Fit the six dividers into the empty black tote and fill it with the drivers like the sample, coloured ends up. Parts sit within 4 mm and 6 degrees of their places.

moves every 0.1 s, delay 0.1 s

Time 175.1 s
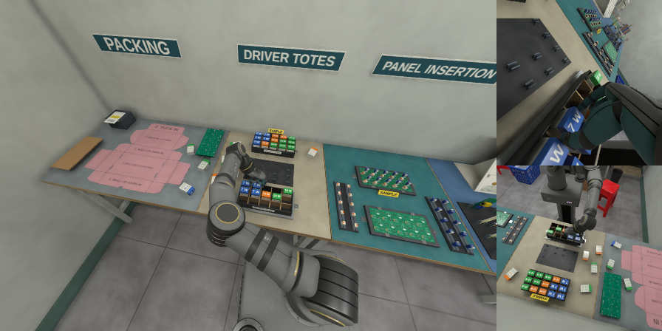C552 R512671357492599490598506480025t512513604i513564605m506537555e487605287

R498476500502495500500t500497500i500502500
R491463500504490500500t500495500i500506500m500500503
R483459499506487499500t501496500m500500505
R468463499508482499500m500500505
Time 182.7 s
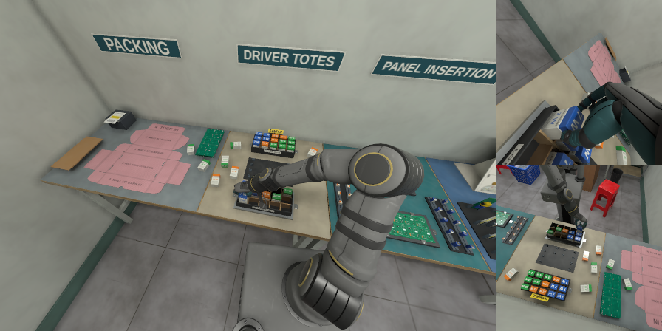C552 R495666340504598518403500524021t513515605i513561605m506538553e561561294

R500516500t500502500i500498500
Rt500499500i500501500m500500501
Rt500498500
Rt500498500i500502500
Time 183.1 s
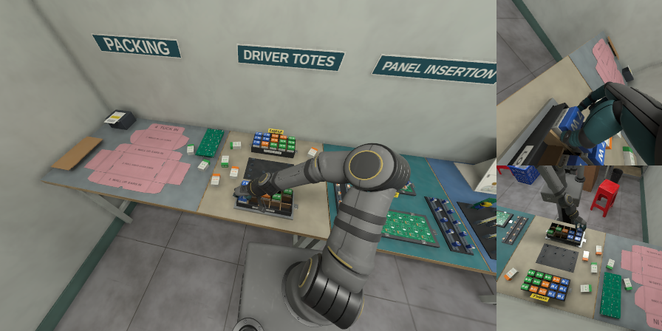C552 R495672340504598518403500524023t513514605i513563605m506538554e563567299

hold
hold
Rm500499503
Ri500501500m500499505
Rm500499506
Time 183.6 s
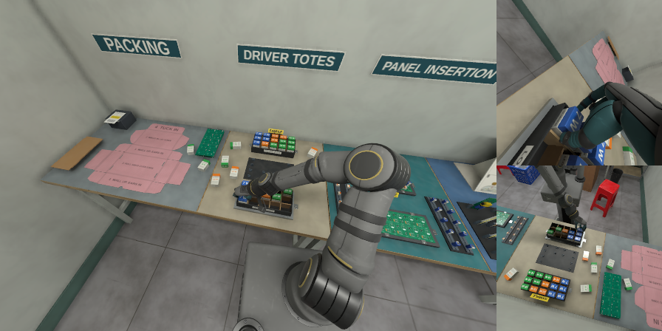C552 R495672340504598518403500524025t513513605i513564605m506537555e563567299

Rm500500505
Rt500501500
R500497501500499500500
R500488503502498500500
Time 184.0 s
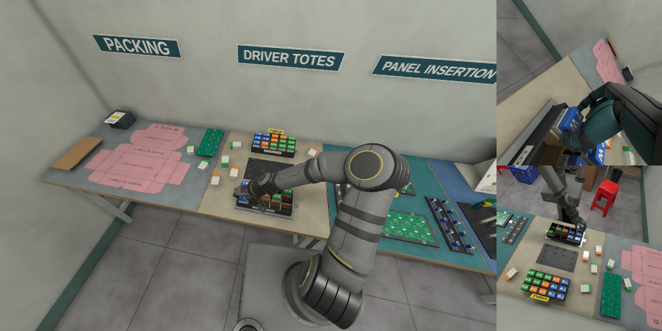C552 R495672340504598518403500524025t513513605i513565605m506536561e563567299

R497478508504496499500t500497500i500504500m500500501
R491474521505495499500t500495500i500505500
R483477535506494499500
R478486549506495499500
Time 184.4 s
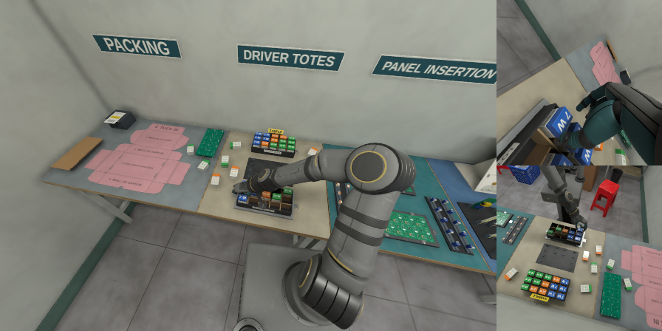C552 R494666343504597522402500520028t513511605i513568605m506537562e560563296

R475493555506495499500
R473498558505495499500
R473499559505495499500
R473500559505496500500
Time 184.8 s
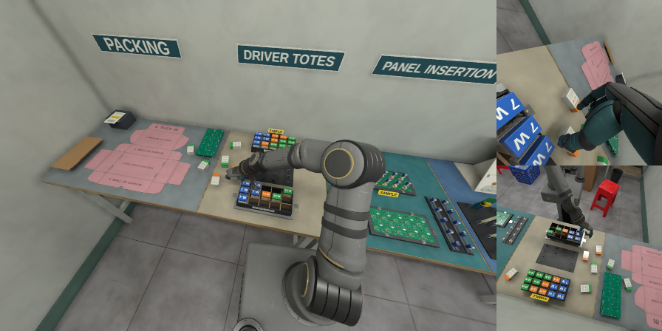C552 R486662361504596528401500514032t513509605i513570605m506537562e550566302

R474501559506496500500e466532523
R474504557506496500500e467538523
R475509554506495500500
R479519546506496500500
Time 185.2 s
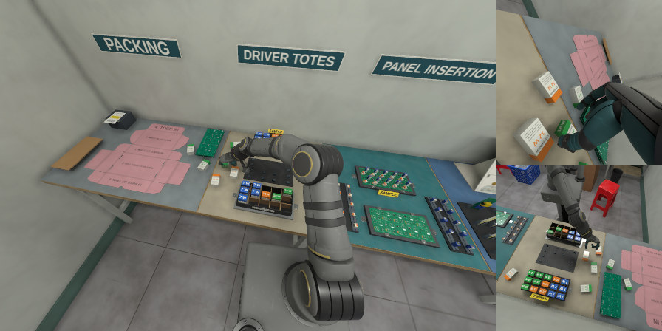C552 R476662382503594534400500508032t513509605i513570605m506537562e538577310

R485529537506496500500
R491535523505496500500
R496533513504497500500
R500523505
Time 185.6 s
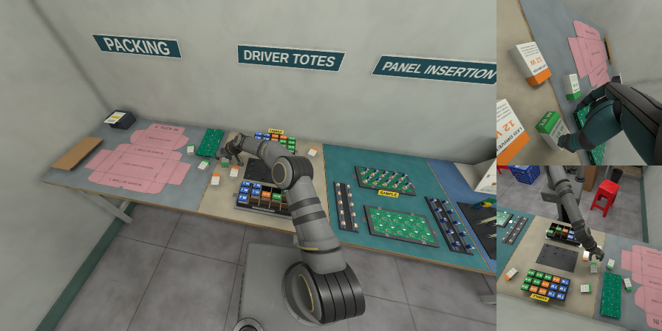C552 R470671396501592540400500503032t513509605i513570605m506537562e530594317

R501510502
hold
hold
hold
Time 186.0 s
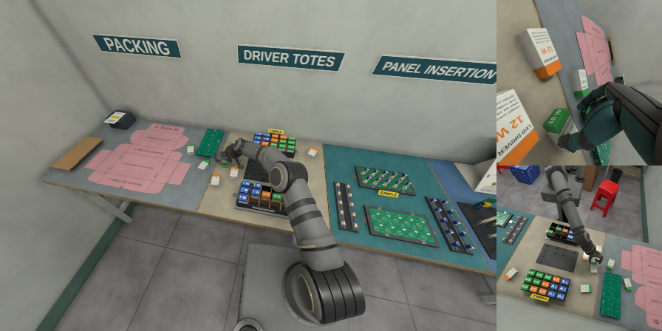C552 R469677397501591542400500501032t513509605i513570605m506537562e529600318

hold
hold
R501498499
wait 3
R500508500
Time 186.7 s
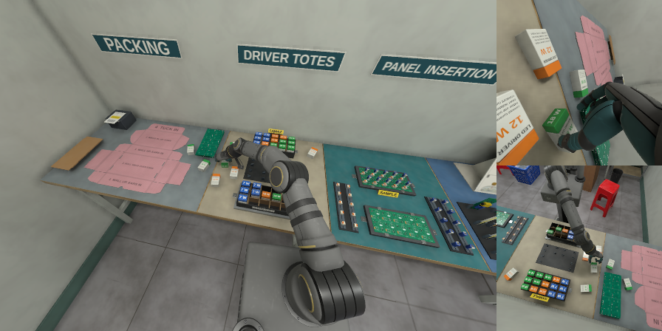C552 R469676397501591542400500502032t513509605i513570605m506537562e530599318

R500516500501500500500t500504500i500497500
R500523500
R501521500m500500498
R501515500t500504500i500496500m499500500
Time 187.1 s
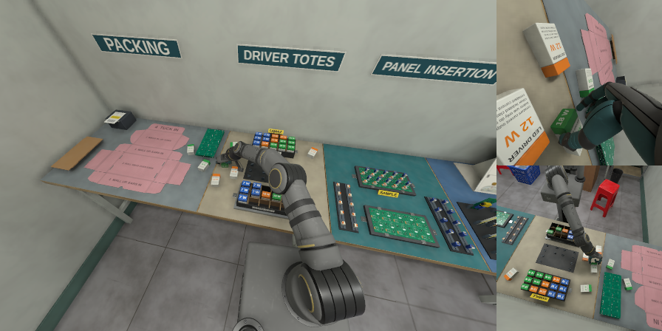C552 R469682397501591542400500502028t513511605i513567605m506537562e529603318

Rt500504500i500495500
Rt500504500i500495500m500500501
Rt500504500i500495500
Rt500501500i500499500
R501497500t500502500i500498500m500500499
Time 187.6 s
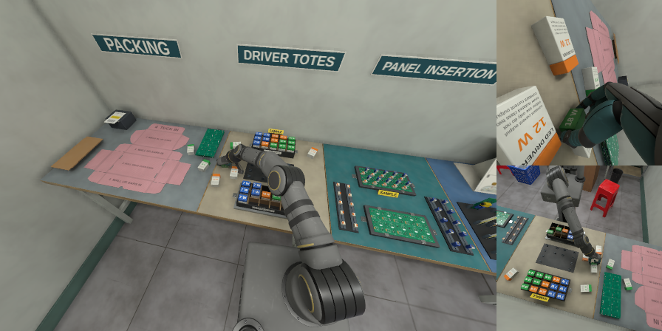C552 R469685397501590543400500502022t513515605i513563605m505537562e529606319

R501488500t500504499i500497499m500500498
R501477500
R501462500m500500498
R501452500500501500500
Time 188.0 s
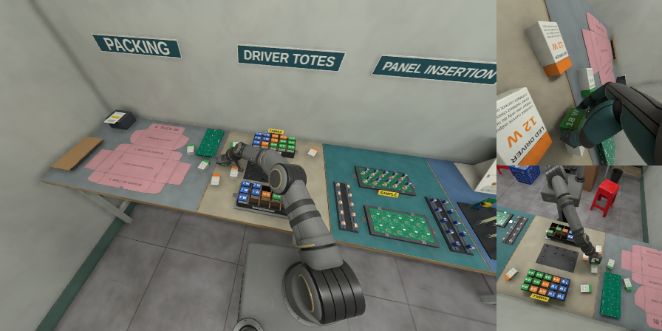C552 R469680397501590543400500502022t513515604i512563605m505537560e529603318

R501443499500503500500t500503500
R503441497499507500500
R510448491498518501500
R520462485496529501500
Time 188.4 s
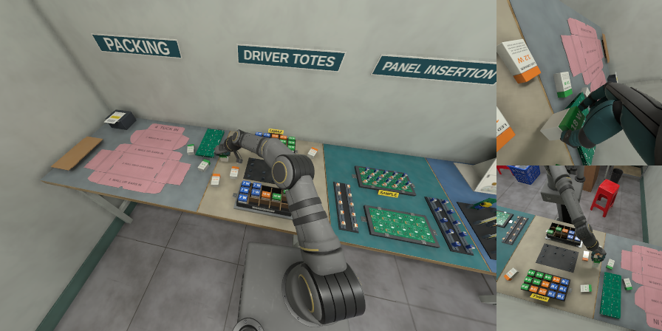C552 R469661397503591542400500507022t513515605i512563605m505537560e530590315

R528478479495537501500
R531489477495540501500
R532495477496541502500
R533498477496541503500
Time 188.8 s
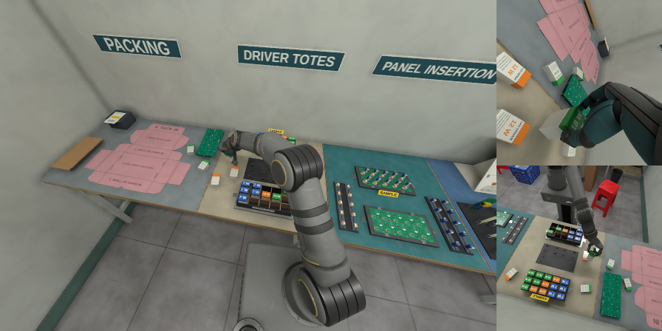C552 R479654390518593532412500548022t513515605i512563605m505537559e526572305

R533498478497541503500
R533498478497540503500
R533497478498540503500
R533498478498540503500e451513458
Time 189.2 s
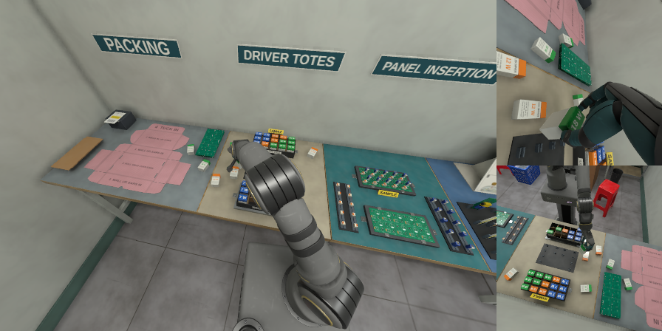C552 R491654381526595517445500584022t513515605i512563605m505537559e513565291

R533498478498541503500
R533498478499541503500
R533497477500541504500
R534498477501540504500
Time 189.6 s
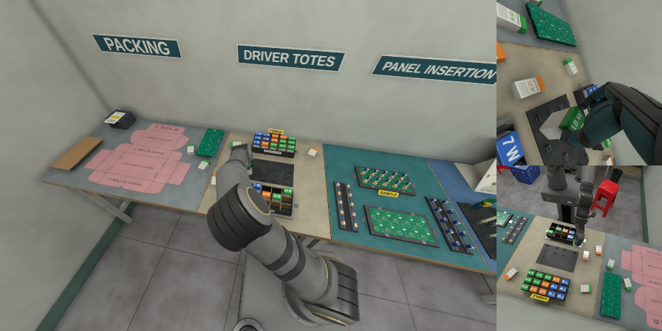C552 R502653373525597502492500600022t513515605i512563605m505537559e498570278

R533498477501540504500
R534499477501540503500
R533499477501540503500
R534500476501540503500
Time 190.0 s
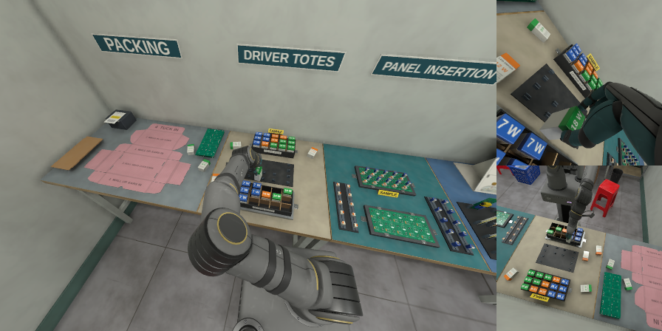C552 R514652364518598492540500592022t513515605i512563605m505537559e489578270

R534499476502540503500
R535499476503541503500e490522500
R534499476503541502500e492521503
R535500476503540502500e494519506
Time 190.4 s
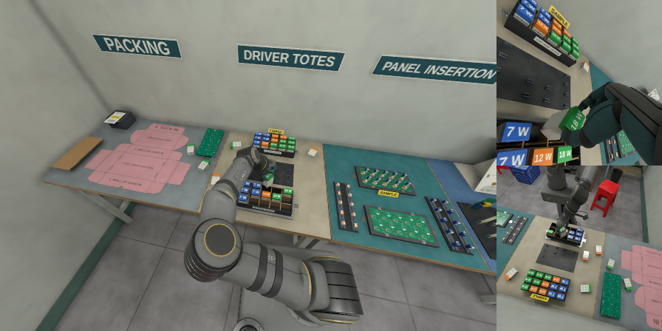C552 R525652355509599489578500562022t513515605i512563605m505537559e485585268

R534500476504540502500
R534499476504540501500
R533499476504540501500
R532499477504537500500
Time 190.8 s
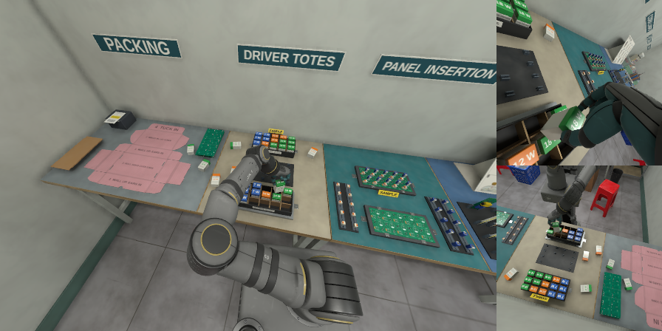C552 R536652347502600491598500517022t513515605i512563605m505537559e483591271

R527499481503530500500
R520499486502522499500
R512500492501513500500
hold
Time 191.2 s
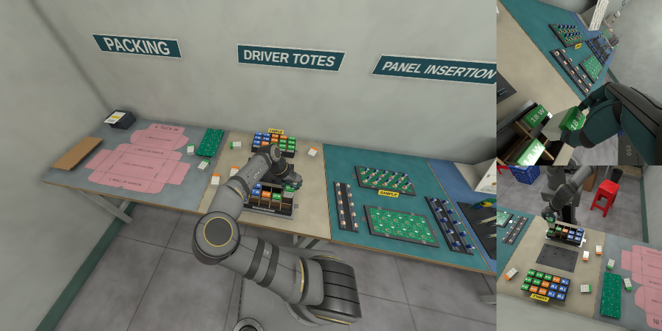C552 R545652340499600495598500482022t513515605i512563605m505537559e484593275

hold
hold
hold
hold
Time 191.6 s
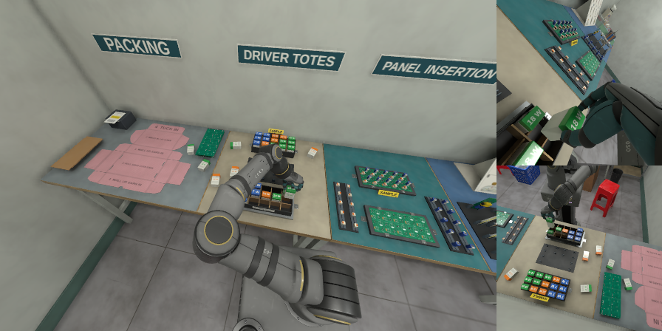C552 R546652340499600495598500479022t513515605i512563605m505537559e484593276

hold
hold
hold
R502505501498499504500t499507499i501493500m500500499
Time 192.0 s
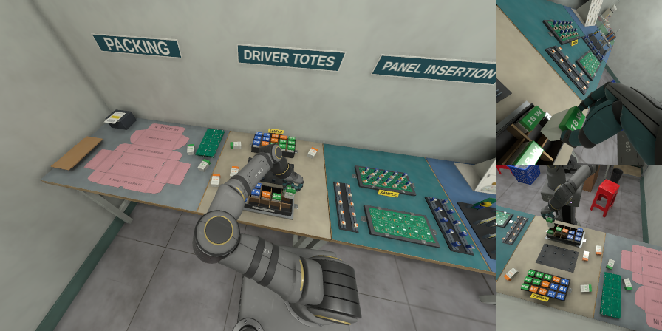C552 R545652340499600495598500480022t513515605i512563605m505537559e484593276

R504512501496499508500t499509498i501491499m500500497
R504522501496499507500
R503529501498499504500i501491498m500500497e502508511
R501532500t501509499m500500497e498515506
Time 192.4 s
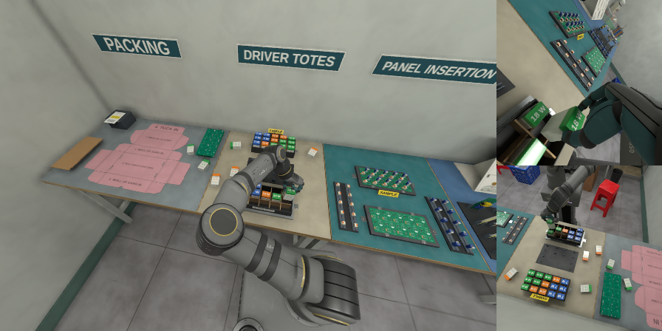C552 R546657340492599491598506480021t512516604i513562605m505537557e486592279

R501532500
R500529500
R501525501t501507499i501494499
R501516500t500502500i500498500
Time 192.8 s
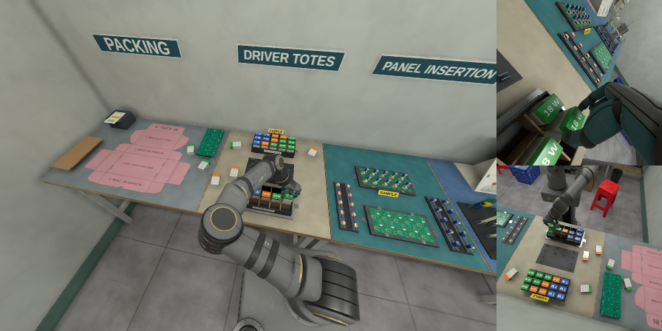C552 R546668340492599491598506481021t512516605i513562605m505537554e485597281

Rt500499500i500501500m500500501
Rt500498500i500501500
Rt500498500i500502500
Ri500501500
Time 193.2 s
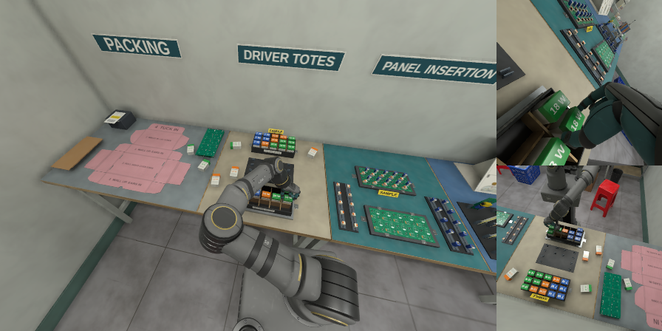C552 R546671340492599491598506481023t512514605i513564605m505537555e485598282

hold
hold
R501492501m500500501
R501484501m500500504
R500473500t501500500i500501500m500500505
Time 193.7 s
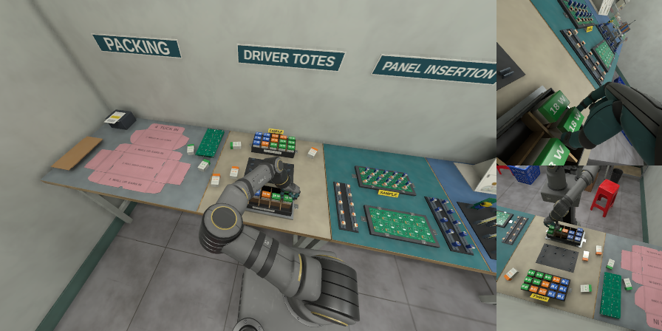C552 R546671340492599491598506481024t512513605i513564605m505537555e485598282

R501467500m500500505
R501468500
R501475500m500500502
R501486500
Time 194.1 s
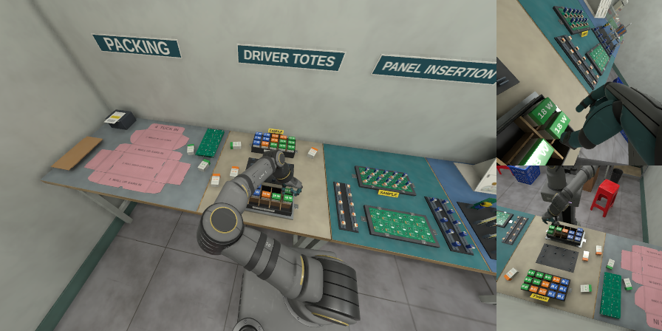C552 R546660340492599492598506481025t512513605i513565605m505536561e486593280

Rm500500501
hold
hold
hold
hold
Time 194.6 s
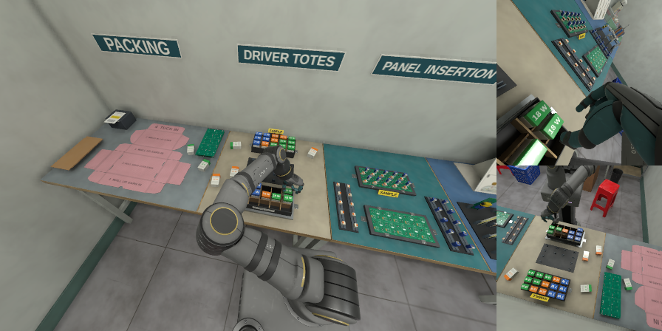C552 R546657340492599491598506481025t512513605i513565605m505536562e486592280

B501501500
B502502500
B503503500
B504504500
B505505500
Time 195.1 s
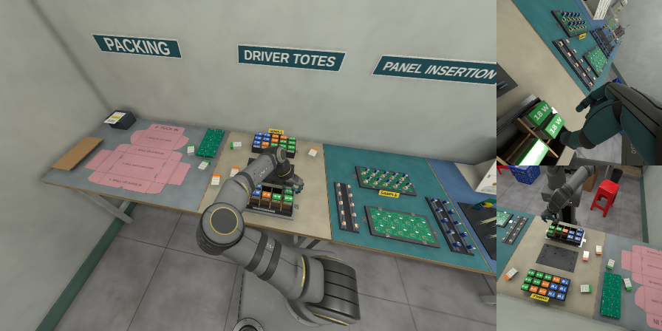C552 R546657340492599491598506481025t512513605i513565605m505536562e486592280

B505505500
B506506500
B506506500
B507507500
